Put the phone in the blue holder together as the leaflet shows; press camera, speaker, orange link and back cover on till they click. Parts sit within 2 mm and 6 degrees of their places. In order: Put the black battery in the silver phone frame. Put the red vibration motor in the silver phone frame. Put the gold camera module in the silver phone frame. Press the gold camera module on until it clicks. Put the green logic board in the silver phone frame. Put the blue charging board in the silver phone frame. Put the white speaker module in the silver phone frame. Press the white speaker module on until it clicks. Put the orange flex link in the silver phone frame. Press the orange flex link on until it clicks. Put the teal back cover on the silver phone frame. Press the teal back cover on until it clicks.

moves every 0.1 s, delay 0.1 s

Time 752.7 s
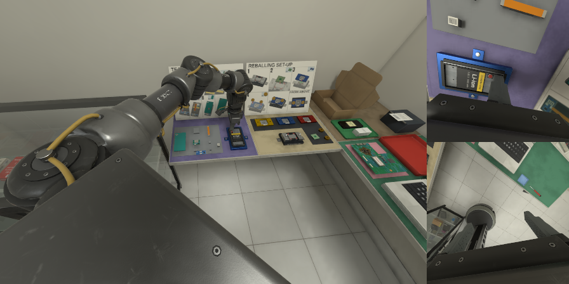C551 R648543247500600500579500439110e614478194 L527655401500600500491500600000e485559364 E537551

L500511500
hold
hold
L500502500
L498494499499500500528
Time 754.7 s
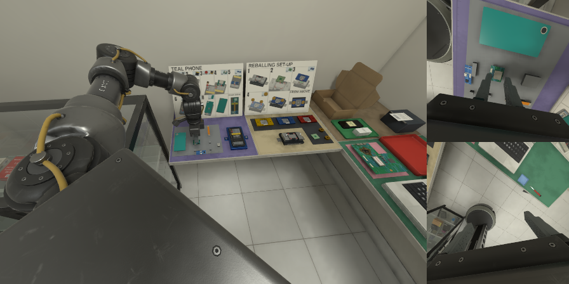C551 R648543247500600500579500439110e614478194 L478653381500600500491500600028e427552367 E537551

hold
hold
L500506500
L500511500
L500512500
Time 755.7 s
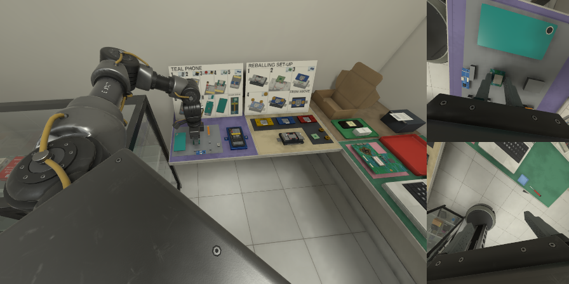C551 R648543247500600500579500439110e614478194 L478657381500600500491500600028e428554368 E537551

hold
L500500500500500500486
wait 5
L500500500500500500495
hold
hold
L500494500
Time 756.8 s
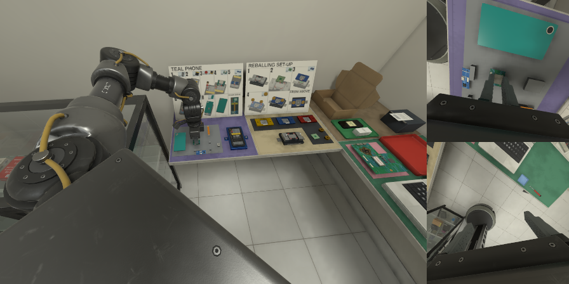C551 R648543247500600500579500439110e614478194 L478657381500600500491500600017e428554367 E537551

L501488501
L510486504
L521489507
L535492512
L543493516
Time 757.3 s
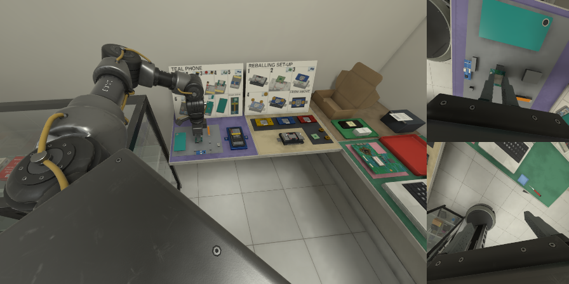C551 R648543247500600500579500439110e615478194 L483652383500600500491500600017e431552368 E537551

L548495517
L549495517e551498504
L548497517e552499501
L549498518e554502499
L548501517e554505495
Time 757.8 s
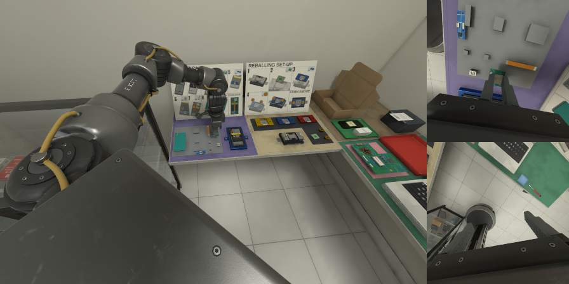C551 R648543247500600500579500439110e614477194 L506650391500600500491500600017e454552370 E537551

L549502517
L548503517
L547505517
L538506514
L526506510
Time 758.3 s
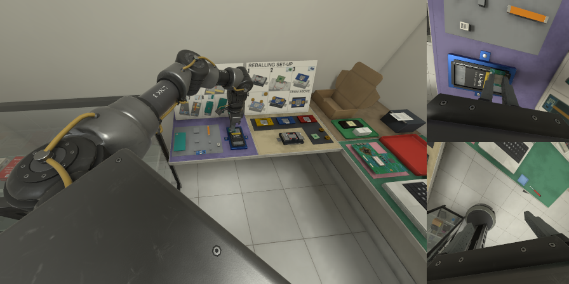C551 R648543247500600500579500439110e614477194 L529651399500600499491501600017e482556365 E537551

L512507505
L504508502
hold
hold
L500500500
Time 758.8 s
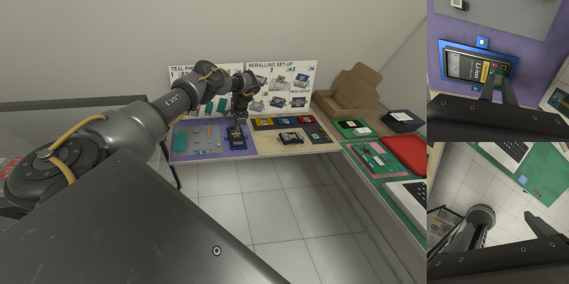C551 R648543247500600500579500439110e614478194 L534655400500600500491500600017e493561360 E537551

hold
L500500500
L500500500500500500510
L500500500500500500506
hold
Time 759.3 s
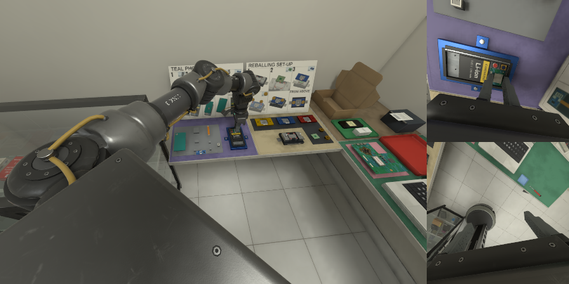C551 R648543247500600500579500439110e614478194 L534655400500600500491500600027e493561360 E537551

hold
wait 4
L500493500
L498488499500501500497
L491487494501508500500
L480493486503516501500
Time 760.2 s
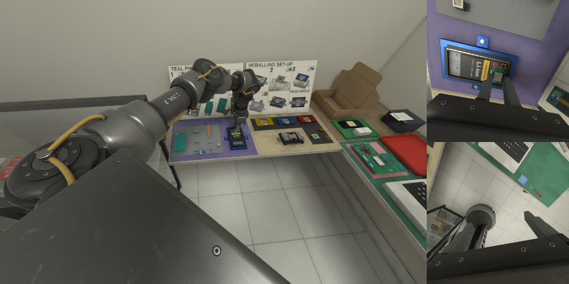C551 R648543247500600500579500439110e614477194 L533652400500600500492500600022e492559360 E537551

L470495477504527501500e448477519
L462497470505534501500e443477518
L457497466505538502500e445478513
L457499464505539503500e451482509
L458500465505538504500e458492505
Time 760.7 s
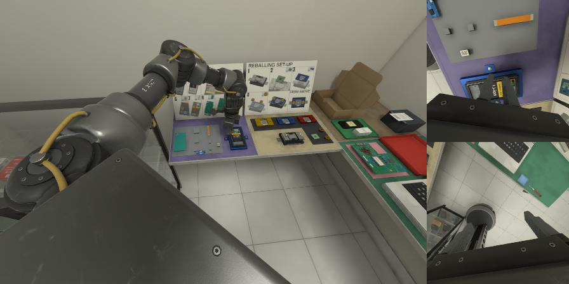C551 R648543247500600500579500439110e615478194 L519650390500600508535493593020e469550368 E537551

L458502465505538505500e460498503
Re499501501 L457504466506538506500e463502502
L457504467506538507500e469502501
L457505466506538508500e469509500
L459507467505536508500e471513500
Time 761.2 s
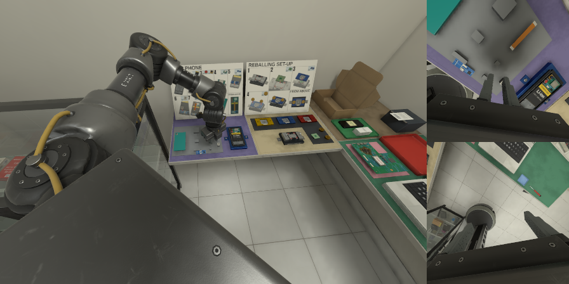C551 R648543247500600500579500439110e614477194 L499651373500598519584490553020e450547370 E537551

L468507474504529507500
L477506482503520505500
L489504491501510503500
hold
hold
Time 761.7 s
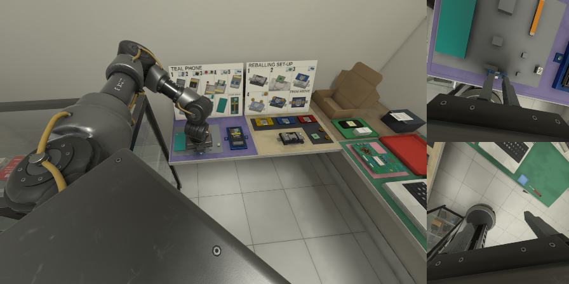C551 R648543247500600500579500439110e614477194 L485653362500597525599497512020e441551370 E537551

hold
hold
L499507502
L499514504e498513498
L499515503e496517498
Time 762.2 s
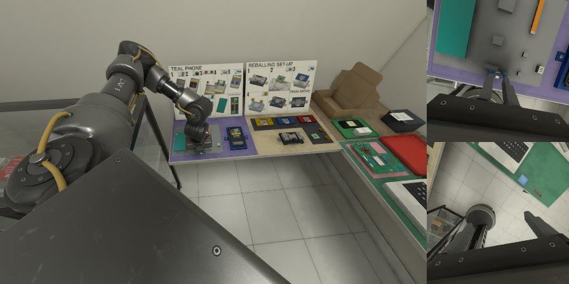C551 R648543247500600500579500439110e614477194 L485654362500597525599497512020e441552370 E537551

L500509502e495514498
hold
hold
L500500500
hold
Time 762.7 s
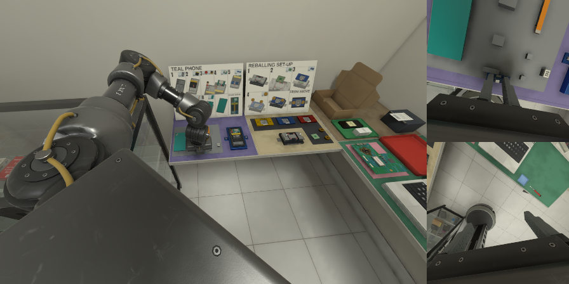C551 R648543247500600500579500439110e614478194 L484658363499597525599498512020e439557369 E537551

hold
L500500500500500500487
hold
hold
hold
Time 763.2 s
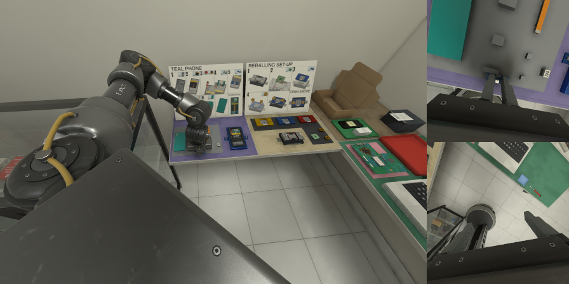C551 R648543247500600500579500439110e614478194 L484659363500597525599497512010e439557369 E537551

hold
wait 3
L500490497
L502481496
L511480499498500500500
L522487504496501500500
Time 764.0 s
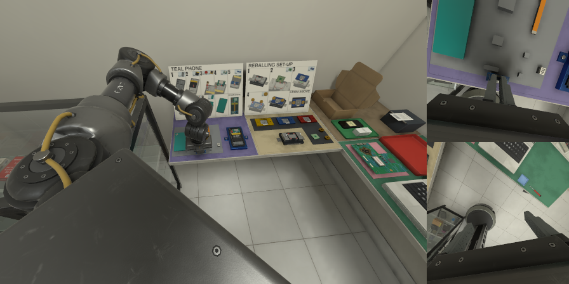C551 R648543247500600500579500439110e614478194 L485654362500597525599497512008e439555369 E537551

L536492510494501500500
L545493514493501500500
L551494515493500500500
L552496515494501500500
L552499515494501500500e546498498
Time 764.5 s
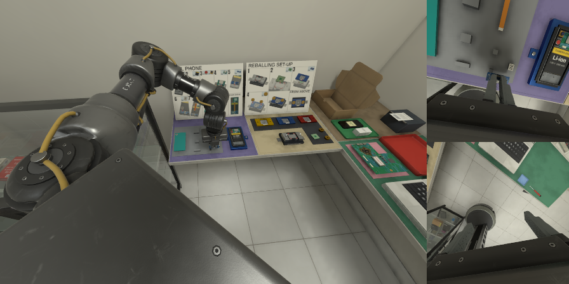C551 R648543247500600500579500439110e614478194 L504650368500599515599499511008e451552370 E537551

L552500515494501500500
L551503515494501500500
L549505514494501499500
L540506512494501499500
L528506508495500499500
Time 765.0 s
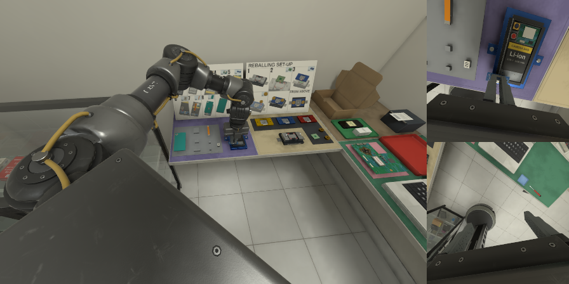C551 R648543247500600500579500439110e614478194 L528652375500600504600500509008e473553367 E537551

L514507503497500500500
L504508501
L500506500
hold
hold
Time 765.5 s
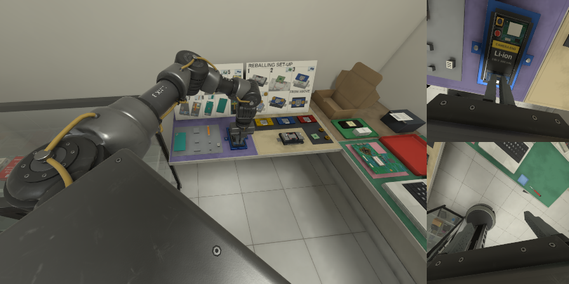C551 R648543247500600500579500439110e614478194 L534654376500600500600500509008e482556365 E537551

hold
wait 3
L499500500
L499499500
hold
hold
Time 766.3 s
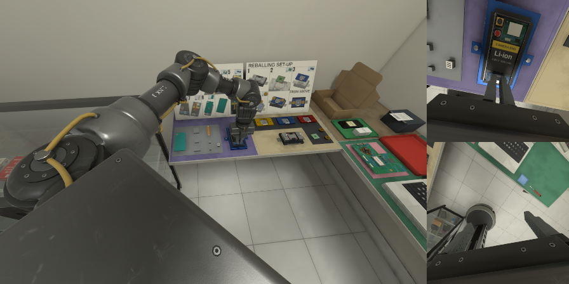C551 R648543247500600500579500439110e614478194 L534654376500600500600500509008e481556365 E537551

L499501500
hold
L500502500
hold
hold
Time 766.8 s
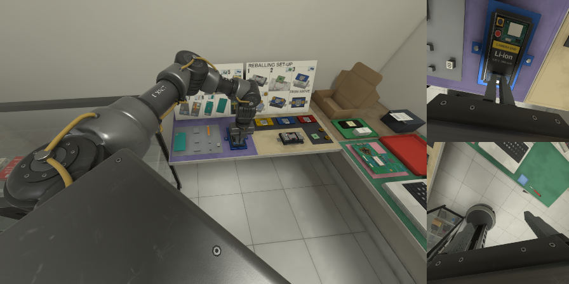C551 R648543247500600500579500439110e614478194 L534654376500600500600500509008e481556365 E537551

L500503500
L500504500
L500504500
hold
hold
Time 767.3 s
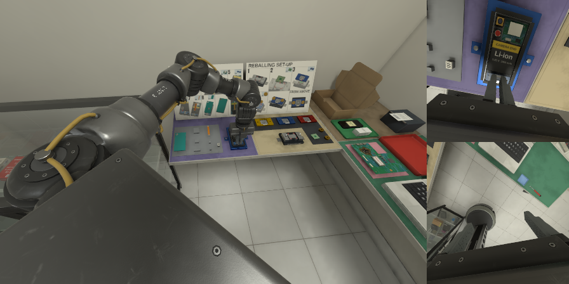C550 R648543247500600500579500439110e614478194 L534655376500600500600500509008e482557365 E537551

L500501500
L500497500
hold
hold
L500499500
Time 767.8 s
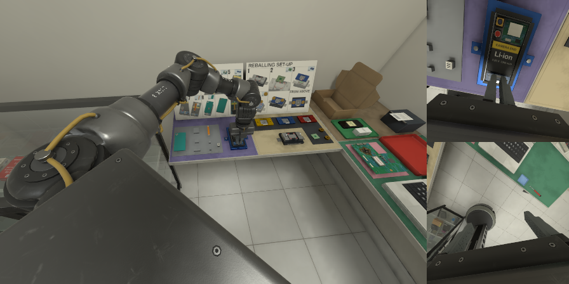C551 R648543247500600500579500439110e614478194 L534655376500600500600500509008e481557365 E537551

hold
hold
L500502500
L500503500
L499503500
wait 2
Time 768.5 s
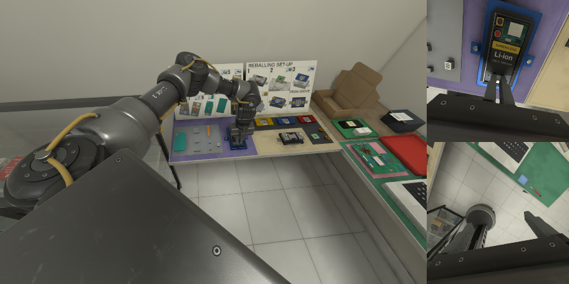C551 R648543247500600500579500439110e614478194 L534656376500600500600500509008e482557365 E537551

hold
L500501500499500500506
hold
hold
hold
hold
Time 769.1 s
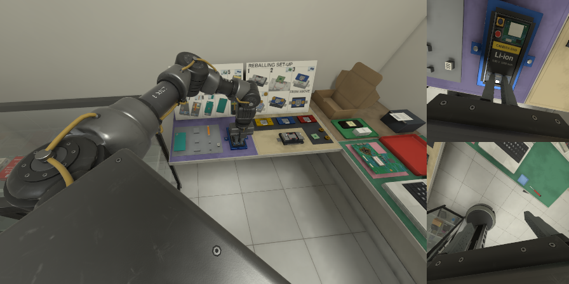C551 R648543247500600500579500439110e614478194 L534656376500600500600500509014e482557365 E537551

hold
L500494500
L499488500500500500510
L491486500
L480489498
L467492498
L459495498e460490509
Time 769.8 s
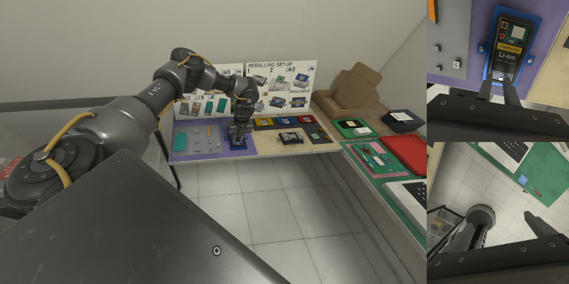C551 R648543247500600500579500439110e614478194 L530651376500600500600500509024e477554367 E537551

L454501498500501500500e457494508
L456505497
L463507498
L475507498
L488505499
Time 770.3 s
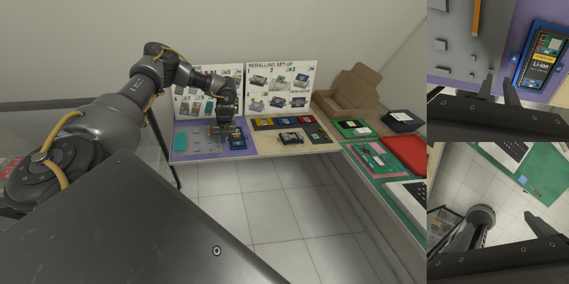C551 R648543247500600500579500439110e614478194 L511652375500600500600500508024e458552370 E537551

L496502500
hold
hold
hold
L500506499
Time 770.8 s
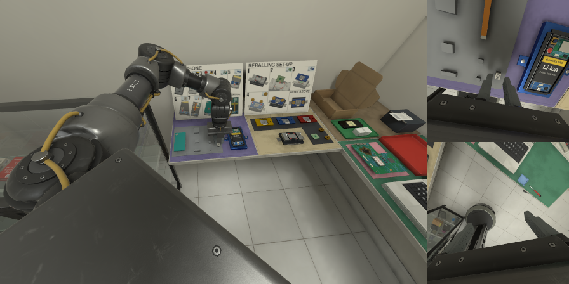C551 R648543247500600500579500439110e614478194 L507653375500600500600500508024e455553370 E537551

L500511499500499500500
L500512499
L500508500
hold
hold
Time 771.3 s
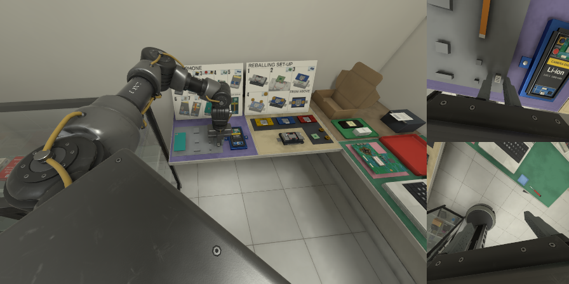C551 R648543247500600500579500439110e614478194 L507657375500600500600500509024e456555370 E537551

L500500500
L500500500500500500485
hold
hold
hold
hold
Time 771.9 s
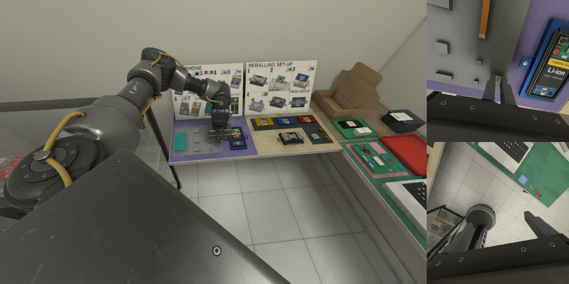C551 R648543247500600500579500439110e614478194 L507657375500600500600500509011e456556370 E537551

hold
L500500500500500500497
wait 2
L500493500
L501487500
L508484501
L517487501
L529490501
L537493501
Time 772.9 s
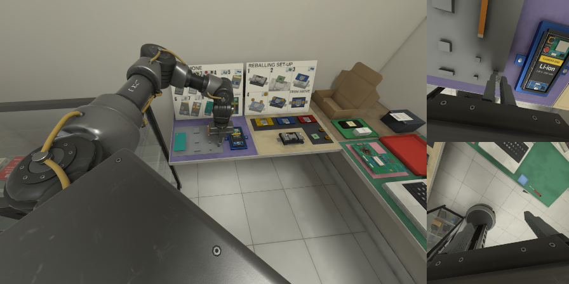C551 R648543247500600500579500439110e614478194 L510652375500600500600500509011e458553370 E537551

L541498502
L540502502
L531506501
L521507501
L511509501
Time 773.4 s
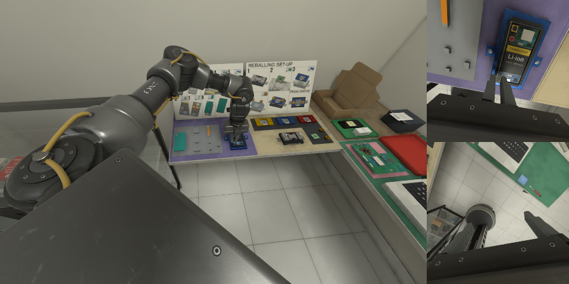C551 R648543247500600500579500439110e614478194 L528651376499600500600501509011e475554367 E537551

L504508501
L500506500
hold
hold
L500500500
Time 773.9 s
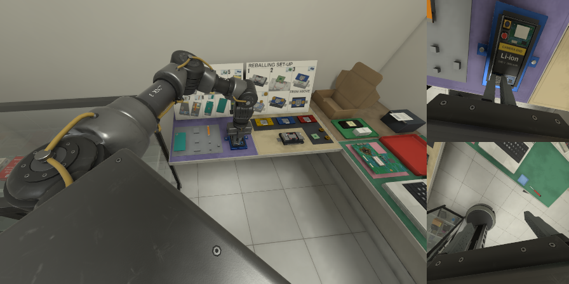C551 R648543247500600500579500439110e614478194 L531655376500600500600500509011e478556366 E537551

hold
L500500500500500500506
hold
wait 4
L500498500
L500496500
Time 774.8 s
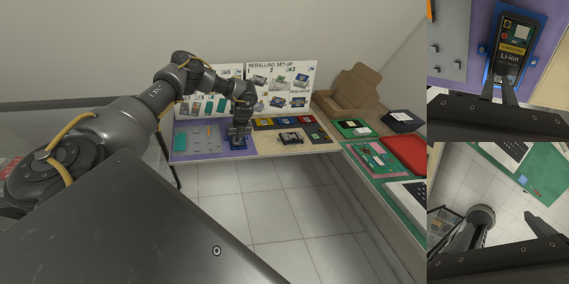C551 R648543247500600500579500439110e614478194 L531655376500600500600500509017e478556366 E537551

hold
hold
hold
L500500500500500500483
hold
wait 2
